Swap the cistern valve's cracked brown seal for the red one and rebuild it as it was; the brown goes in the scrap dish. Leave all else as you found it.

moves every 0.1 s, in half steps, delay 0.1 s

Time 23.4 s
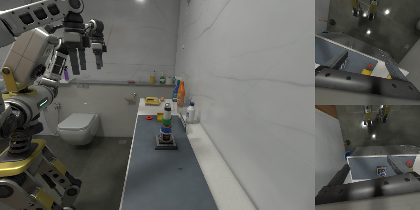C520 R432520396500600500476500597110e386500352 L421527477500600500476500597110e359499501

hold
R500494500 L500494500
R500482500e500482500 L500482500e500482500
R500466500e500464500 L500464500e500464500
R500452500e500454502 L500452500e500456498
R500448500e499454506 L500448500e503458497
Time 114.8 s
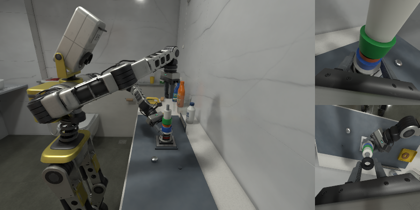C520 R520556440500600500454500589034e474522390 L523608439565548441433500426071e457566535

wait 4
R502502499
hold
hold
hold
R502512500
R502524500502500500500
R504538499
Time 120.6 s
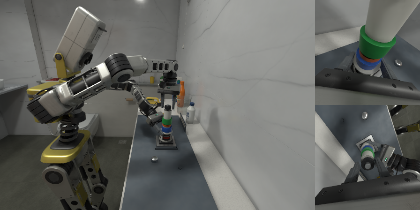C520 R521571440500600500401500517046e471515388 L523608439565548441433500426071e457566535

R502502500500398500500
R502502500500388500500
R502502500500388500500
R502502500500388502500
R502502500500386500500
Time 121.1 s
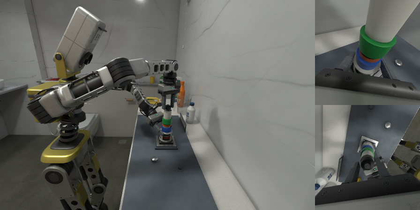C520 R521571440500600500432500427046e473519387 L523608439565548441433500426071e457566535

R502500500500386500500
R500500498500386500500
R502502500500386500500e502506499
R502502500500388500500
R502500500500388500500
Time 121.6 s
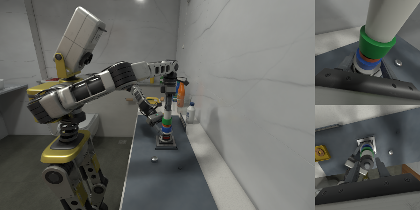C520 R521571440500600500529500404046e474521386 L523608439565548441433500426071e457566535

R502502499500386500500
R502502500500386500500
R502502500500386500500
R502500499500388500500
R500500498500388500500
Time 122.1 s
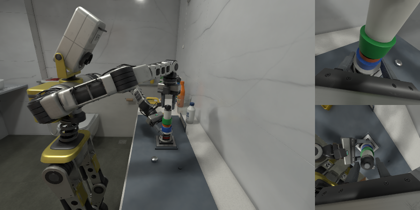C520 R521571440500600500597500477046e476524384 L523608439565548441433500426071e457566535

R500502500500386500500
R502502500500386500500
R502502500500386500500
R502502500498386500500e501502502
R502502500498386500500
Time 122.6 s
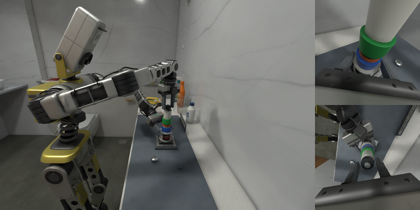C520 R521572440501600500568500573046e477527384 L523608439565548441433500426071e457566535

R502500500500388500500
R502500500500388502500
R502500500500386502500
R502502500500386500500
R500502500500412500500
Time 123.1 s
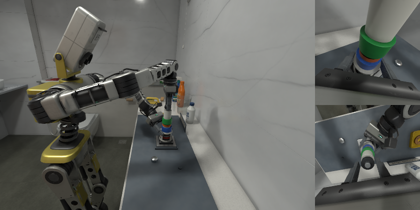C520 R521571440500600500471500596046e477529384 L523608439565548441433500426071e457566535

R500502500500456500500
R502502500
hold
R502500500500500500477
hold
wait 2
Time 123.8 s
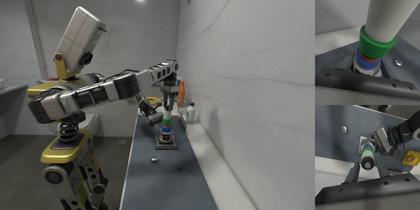C520 R521571440500600500453500588046e478529384 L523608439565548441433500426071e457566535

hold
hold
R502502499500526500500
R502502499500570500500
R502502499500602500500
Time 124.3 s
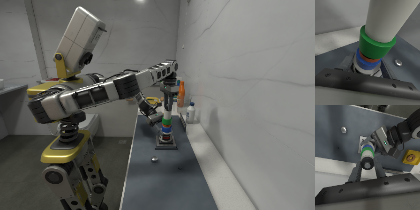C520 R521571440501600501466500594034e477529384 L523608439565548441433500426071e457566535

R502502499500612500500
R502502499500614500500e495486503
R502502499500614500500
R502502499500614500500
R502502499500614502500
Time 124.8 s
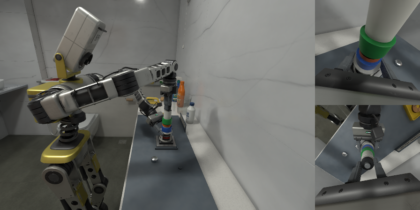C520 R521571440501600500563499578034e476526384 L523608439565548441433500426071e457566535

R502502499500614502500
R502502499500614500500
R502502499500614500500
R502502499500614500500
R502502499500612500500
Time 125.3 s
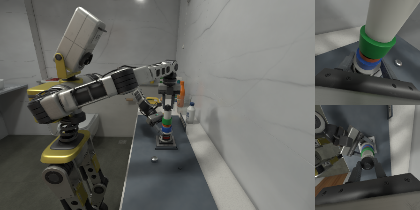C520 R521572440500600500599500484034e476525385 L523608439565548441433500426071e457566535

R502502499500612500500e495484505
R502502499500614500500
R502502499500614500500
R502502499500614502500
R502502499500614502500
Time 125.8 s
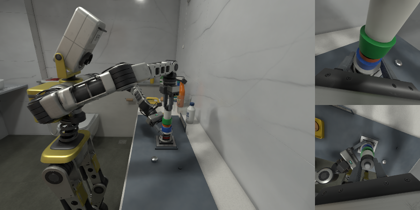C520 R521572440500600500537500407034e474522386 L523608439565548441433500426071e457566535

R502502499500614500500
R502502499500614500500
R502502499500614500500
R502502499500614500500
R502502499500612500500e490482506
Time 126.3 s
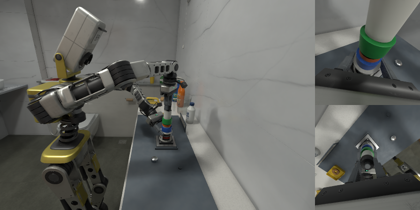C520 R521572440500600500438500422034e473519386 L523608439565548441433500426071e457566535

R502502499500612500500
R502502499500614500500
R502502499500614500500
R502502499500588500500
R502502499500544500500
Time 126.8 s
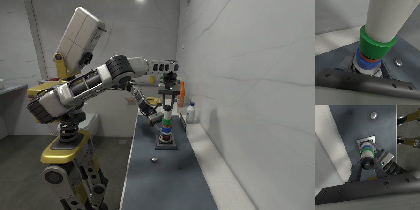C520 R521572440500600501401500513034e471515388 L523608438565548441433500426071e457566535

hold
hold
R502502499500500500512
hold
hold
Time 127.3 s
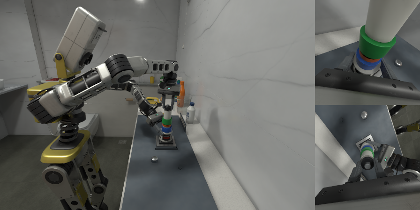C520 R521572440500600501403499524046e471515388 L523608438565548441433500426071e457566535

hold
R502500500500492500500
R502500500500452500500
R502502500500410500500
R500502500500392500500
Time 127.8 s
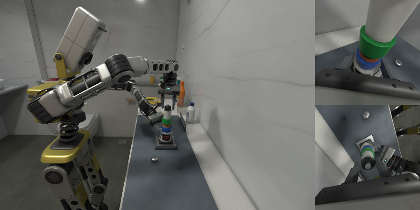C520 R521572440499600500400500490046e472517388 L523608438565548441433500426071e457566535

R500500500500388500500
R502502500500386500500
R502502499500386500500
R502500499500388500500
R502500500500388500500
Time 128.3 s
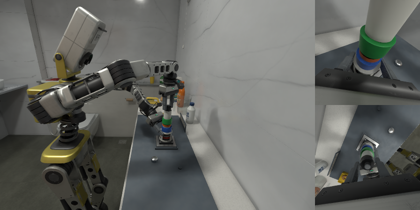C520 R521572440499600500458500409046e474520386 L523608438565548441433500426071e457566535

R502502500500386500500
R502502500500386500500e503506497
R502500500500386500500
R502500500500386500500
R502502500500388500500
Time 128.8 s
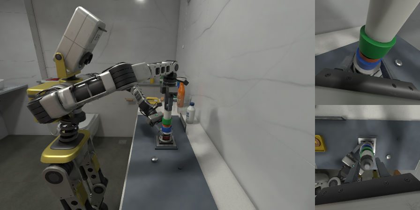C520 R521572440500600499557500418046e475523385 L523608438565548441433500426071e457566535

R502502500500388500500
R500502498500386500500
R500502498500386500500
R502502500500386502500
R502500500500386502500
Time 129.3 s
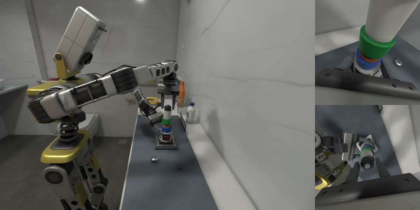C520 R521572440501600500600499498046e476526384 L523608438565548441433500426071e457566535

R502502500500388500500
R502502500500388500500
R502500500500386500500e500502500
R502500500500386500500
R502500500500386500500
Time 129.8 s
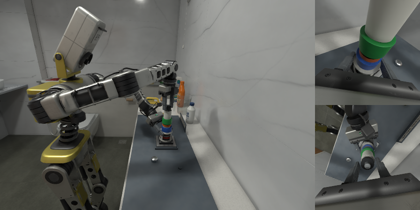C520 R521572440501600500552500585046e477527384 L523608438565548441433500426071e457566535

R502502500500386502500
R502502500500388500500
R500502500500394500500
R500500500500432500500
hold
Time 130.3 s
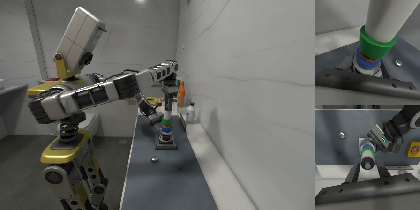C520 R521572440500600500457500590046e478530383 L523608438565548441433500426071e457566535

R502502500
R502502500500500500478
hold
hold
hold
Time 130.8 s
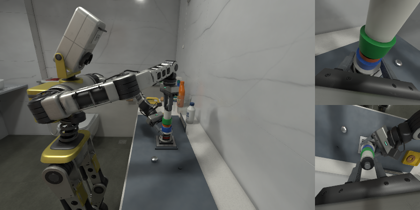C520 R521572440501600500453500588035e478530384 L523608438565548441433500426071e457566535

R502502499500508500500
R502502499500546500500
R502502499500588500500
R502502499500610500500
R502502499500614500500e497486503
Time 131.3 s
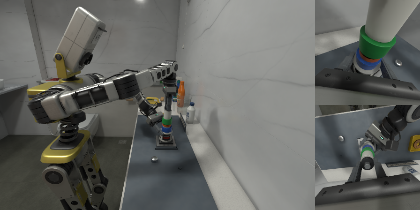C520 R521572440501600500505500600035e477529384 L523608438565548441433500426071e457566535

R502502499500614500500
R502502499500614500500
R502502499500614500500
R502502499500614500500
R502502499500614500500
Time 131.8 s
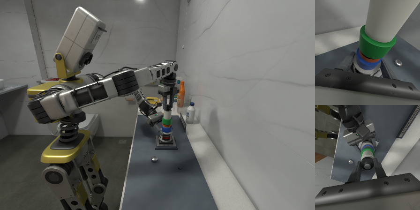C520 R521572440500600500589500546035e477526384 L523608438565548441433500426071e457566535

R502502499500614500500
R502502499500614500500
R502502499500614500500
R502502499500612500500e494486500
R502502499500612500500
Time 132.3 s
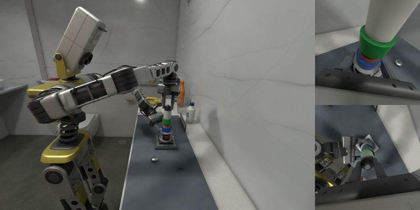C520 R521572440500600500584500446035e476524385 L523608438565548441433500426071e457566535

R502502499500614500500
R502502499500614500500
R502502499500614500500
R502502499500614500500
R502502499500614500500
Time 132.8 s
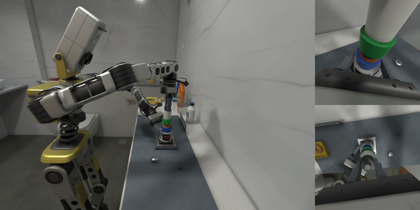C520 R521572440499600500495500400035e475522385 L523608438565548441433500426071e457566535

R502502499500614500500
R502502499500614500500e490482506
R502502499500612500500
R502502499500612500500
R502502499500614500500
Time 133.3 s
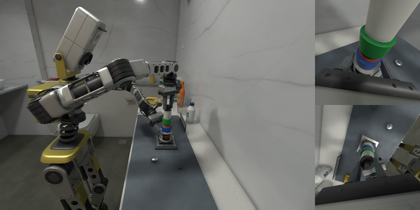C520 R521573440500600501411500453035e473518387 L523608438565548441433500426071e457566535

R502502499500614500500
R502502499500606500511
R502502499500568500500
R502500500500518500500
R501500502500456500500
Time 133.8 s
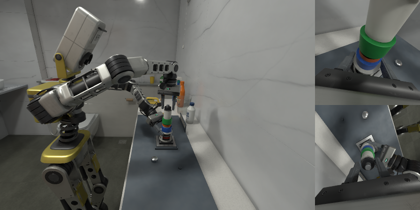C520 R521573440500600501402500522046e471516388 L523608438565548441433500426071e457566535

R502502500500410500500
R500502500500390500500
R500502500500388500500
R502502500500388500500
R502500499500386500500
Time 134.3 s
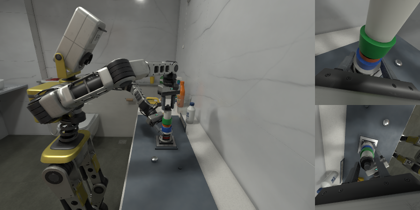C520 R521573440500600501424500435046e473519386 L523608438565548441433500426071e457566535

R502502499500386500500
R502502500500386500500e502506499
R502502500500386500500
R502500500500386500500
R502500500500388500500
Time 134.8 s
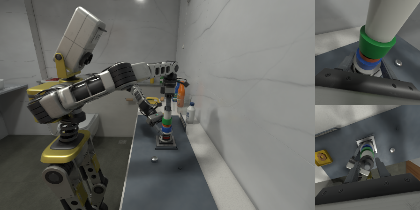C520 R521573440499600500519500402046e475522385 L523608438565548441433500426071e457566535

R502500500500388500500
R502502500500386500500
R502502499500386500500
R500502498500388500500
R500502500500388500500
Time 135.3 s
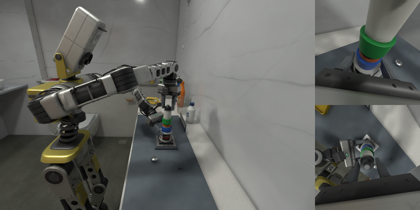C520 R521573440500600499594500467046e476525384 L523608438565548441433500426071e457566535

R502500500500386500500
R502500500500386500500
R502502500500386500500
R502502500500394500500
R502500500500434500500
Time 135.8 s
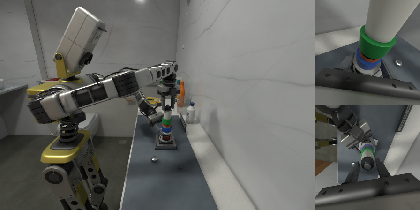C520 R521573440501600500577499564046e477528384 L523608438565548441433500426071e457566535

R502502500500476500500
R502502500
R502502500500500502478
hold
hold
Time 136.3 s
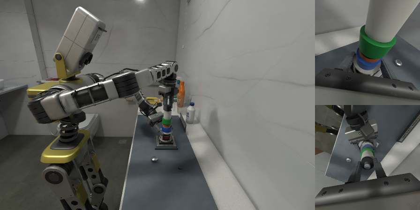C520 R521573440500600500569500572034e477528384 L523608438565548441433500426071e457566535

R500502500500500500500
hold
hold
R500502500500546500500e496490499
R500502500500594500500
R500502500500612500500
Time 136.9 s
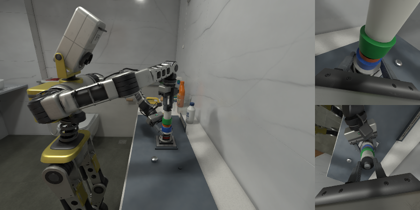C520 R521573440501600500584499555034e477526384 L523608438565548441433500426071e457566535

R502502500500608500500
R502502500500582500500
R502502500500554500500
R502502500500540500500
R502502500500538500500
